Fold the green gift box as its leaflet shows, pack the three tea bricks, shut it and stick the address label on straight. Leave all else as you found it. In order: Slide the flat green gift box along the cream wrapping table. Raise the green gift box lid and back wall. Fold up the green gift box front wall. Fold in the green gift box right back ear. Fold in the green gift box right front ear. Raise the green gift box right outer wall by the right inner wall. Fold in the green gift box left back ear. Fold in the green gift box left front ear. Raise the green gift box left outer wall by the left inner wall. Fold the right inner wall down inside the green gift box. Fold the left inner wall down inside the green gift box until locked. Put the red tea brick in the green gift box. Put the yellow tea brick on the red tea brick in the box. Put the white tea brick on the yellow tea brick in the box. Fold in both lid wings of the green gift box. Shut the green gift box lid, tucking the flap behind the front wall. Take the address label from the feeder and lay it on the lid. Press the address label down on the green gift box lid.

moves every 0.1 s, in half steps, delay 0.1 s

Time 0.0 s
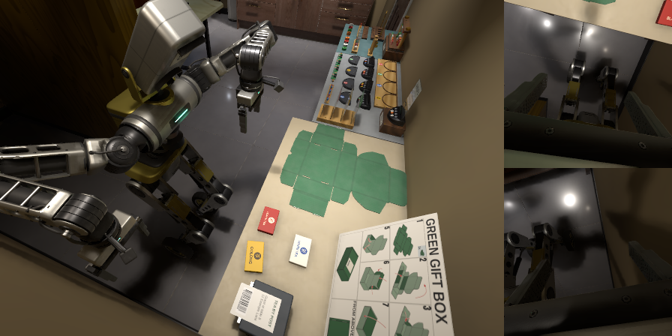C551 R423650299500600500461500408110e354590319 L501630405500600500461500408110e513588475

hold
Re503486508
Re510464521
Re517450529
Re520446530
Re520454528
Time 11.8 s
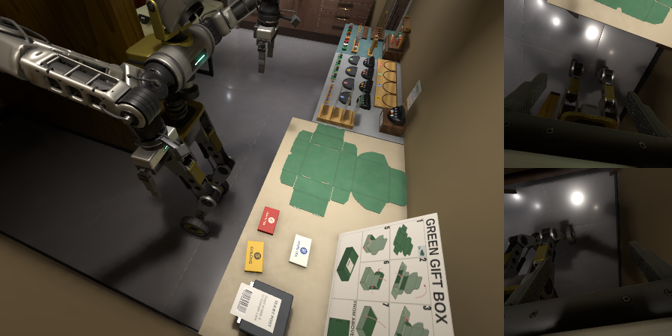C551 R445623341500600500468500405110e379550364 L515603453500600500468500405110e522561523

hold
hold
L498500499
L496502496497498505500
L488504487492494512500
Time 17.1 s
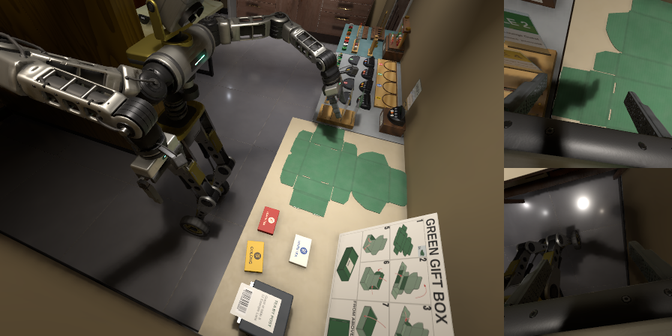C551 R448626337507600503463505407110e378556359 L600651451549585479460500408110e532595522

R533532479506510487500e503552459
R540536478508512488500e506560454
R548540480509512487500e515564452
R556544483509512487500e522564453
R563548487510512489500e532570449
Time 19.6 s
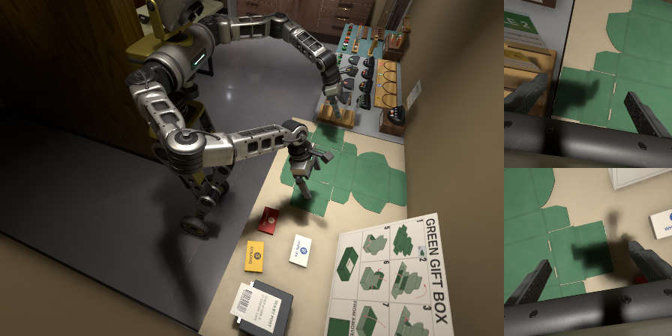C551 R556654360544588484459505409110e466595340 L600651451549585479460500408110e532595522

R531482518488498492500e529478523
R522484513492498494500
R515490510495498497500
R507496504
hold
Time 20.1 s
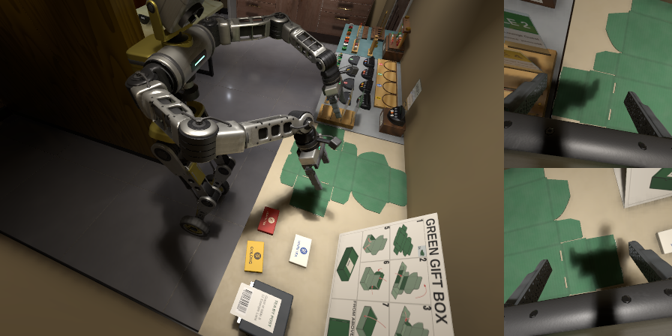C551 R561651363548585479460500408110e471592343 L599651451549585479460500408110e532596522

hold
hold
R505508498499500497489 L508508497499500497489
R514518494497500492466 L516518495498500495466
R525530490496500489500 L523530489496500491500
R531536487495500488477e506516505 L530536486496500487477e504518484
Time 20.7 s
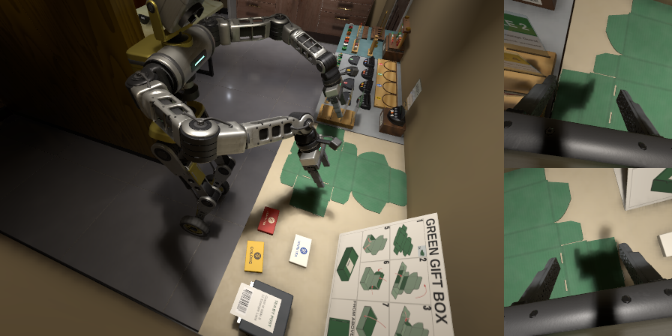C551 R564654362551583478460500408076e472595344 L602654451551583478460500408076e532598520

R534538486494500486500 L534538486494500486500e504520479
R536540487494500486477 L537538485494500486477
R534544486494500486500 L536542487494500486500
R536544487494500486480 L534544486494500486481
R531554487494500486500 L531554487494500486500
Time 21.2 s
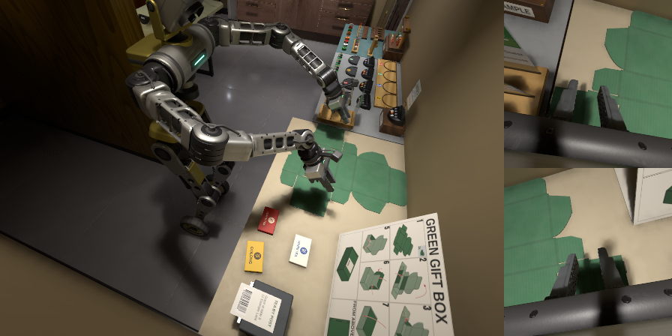C551 R573665358561574473460500408015e476602348 L611665447561574473460500408015e533606514

R530560488496500487492 L529560488496500487490
R523554489496500489500 L522554491496500489500
R514538494497500492500 L517538493497500492500
R505520498 L508520497
hold
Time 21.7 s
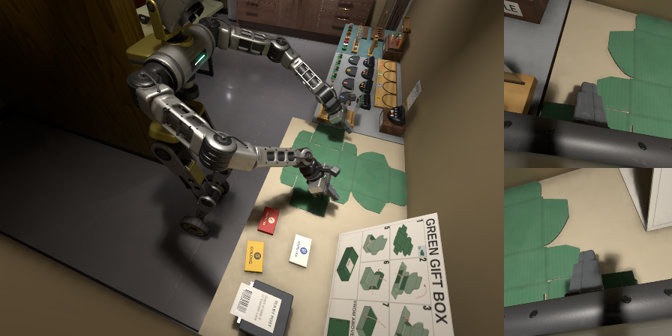C551 R579678356568567471460500408000e478612353 L617678444568567470460500408000e531615506

hold
R500498500
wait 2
R500508500 L500508500
R500518500 L501518498
R500530500e508512511 L501530498
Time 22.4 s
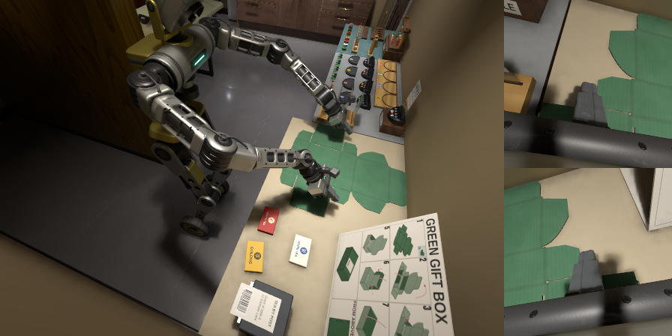C551 R579679355568567471460500408000e479612353 L618679444568567471460500408000e531616506

R498536499 L501534498
R498534499 L500534500e492514485
R495528502500502500500 L496526500e496508489
R488516505 L489518504
R480508508500500500500 L480512508
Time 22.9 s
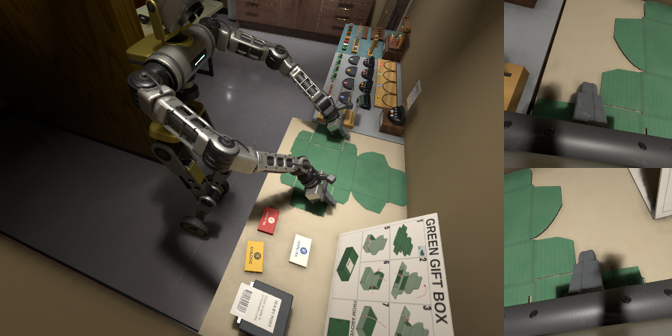C551 R579687356568567470460500409000e479617355 L617687444568567471460500408000e530620503

R463508511 L461508511
R447510511 L445510512
R439510510 L436510512
R441510511501498503500 L437510513
R441512511e469494469 L437512513501498503500
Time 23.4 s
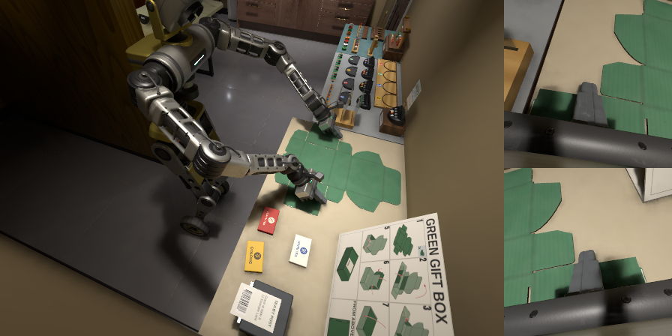C551 R569687358569566470460500408000e473617349 L608687446569566470460500408000e529620514

R438512511e471494472 L437512513e491502540
R439512510 L436512512e490500538
R439512510 L437512513e489502535
R439512510500498504500 L437512513
R438512511 L437512513502498505500
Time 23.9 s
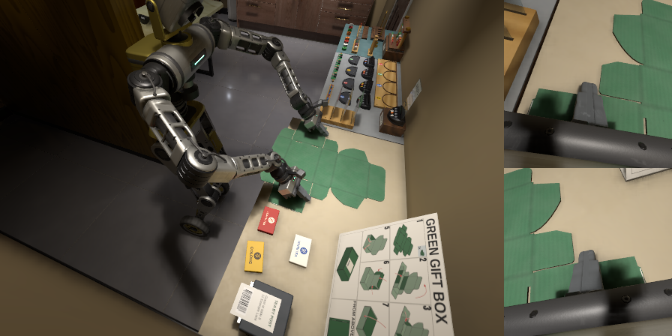C551 R553687361570566471461500408000e463615340 L590687450570565471461500408000e526621527

R438512511 L437512513
R441512511 L438512511
R452512507 L450512511
R465512507 L464510509
R479512503 L479512505
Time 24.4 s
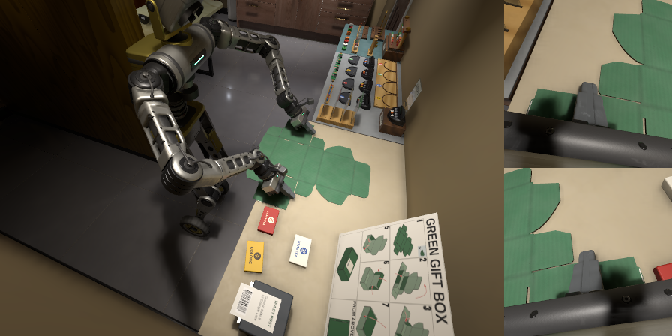C551 R540687364570565471462500408000e456616336 L577687453570566471462500408000e523623534

L489512504
hold
hold
R496500496e500488496 L493492496e505488498
R497488492503498504500e496480491 L486474488501502503517e507482499
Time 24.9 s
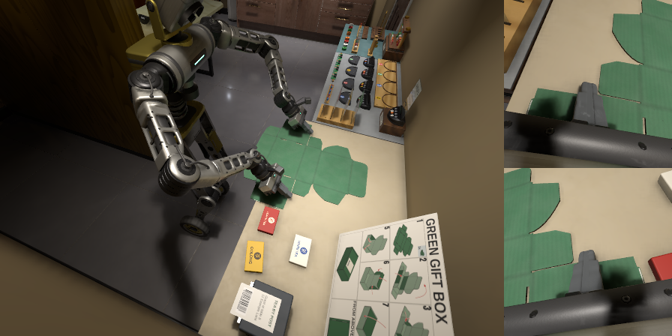C551 R539687364569566471462500408000e455616336 L575687453569567472462500408000e523622534

R505476489505498503500 L471468469500514500500e506482501
R513472488509498505500 L449480454500528500529
R518484491515496505500 L438492444499534502500
R522498496519496507500 L435496443500536500518
R523504494521496506500 L431498441500538500500
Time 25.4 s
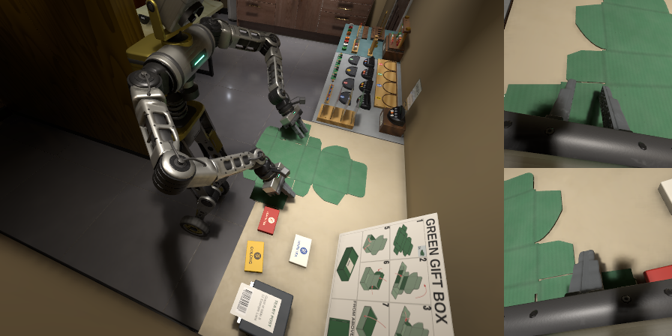C551 R542683362567572481464509407000e454610334 L561681441560567456441500419052e525620533

R524502497521496506500 L431500441500538500519e509496482
R522502496521496506500 L432500443500536500500e512492477
R522502496521496506500 L432498443500536500517
R522504496519496507500 L432498443500536500500
R523502498519494507500 L437502448500534500503
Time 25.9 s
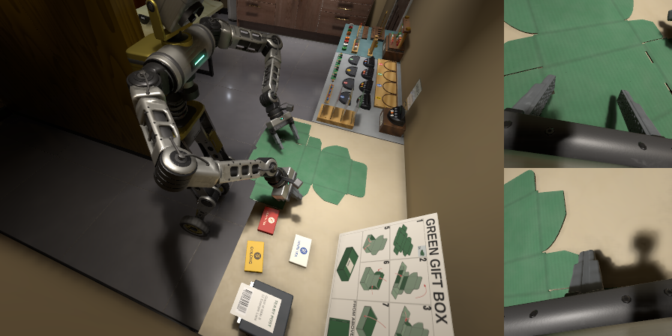C551 R549683360563578498467525409000e456607334 L542681426541567438417500445088e527620527

R521502497521494506500 L457514465499524502500
R522502496521496506500 L479526483500512500500
R522502496521496506500 L492528494498506495500
R522500496521496506500 L498524499496502489500
R524500497521496506500 L499512502492500480500
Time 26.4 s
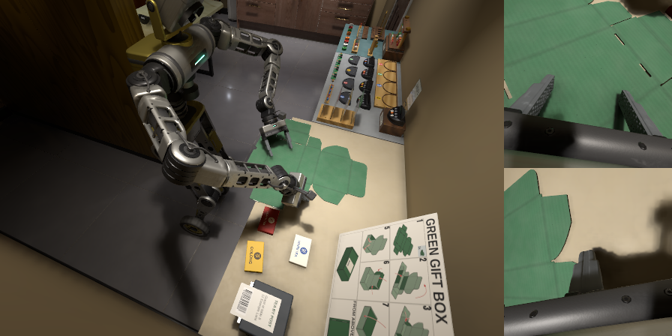C551 R554683359559580515469539414000e460604336 L536686420535565433410502456091e527623524

R523502498521496508500 L498504504488498470500e474546516
R521502497521496508500 L500502504488498465500
R521502497521494506500 L501504503488498465500
R522502500522494505500 L503504504492498471500
R522502509523496503500 L503506504496498480500
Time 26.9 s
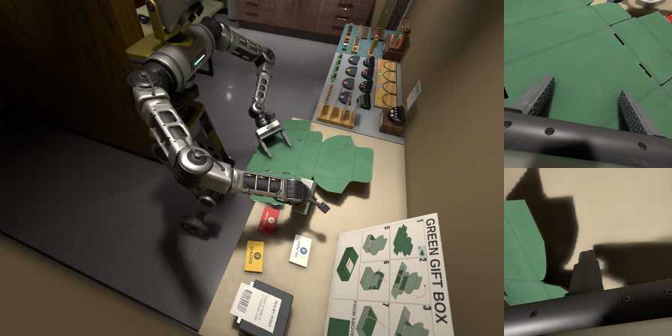C551 R561683358552577535469556423000e465615342 L534685421551543425414522454091e518636528

R524504528526496497500 L505506503499498488500
R524504546530498493500
R525504557530500490500
R526504560525500490500
R522504554e518514522 L505510503505498503500
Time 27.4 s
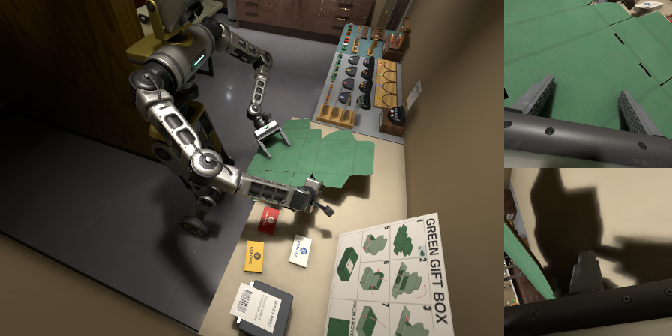C551 R568684370556562555475576440000e470625350 L534685421552539424415525454091e517638529

R517502542504500497500e516500513 L505510503505498507500
R511498523500498496500 L506512501509498513500
R503500508497494492500 L508512502512498517500
R499498502496492487500 L508514502512498522500
R499496502495490484500 L505516503511498523500
